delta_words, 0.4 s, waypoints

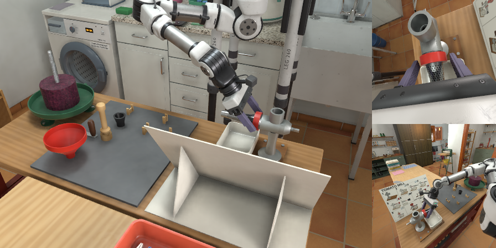R 209 580 834, 60 78 -16, -41 13 -90, 71. Base. Camera 1558, -1 58 81, 100 1 0

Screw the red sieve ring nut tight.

R right 1 up 1 away 1 tipnear 5 tipleft 2 close 51 B500500500
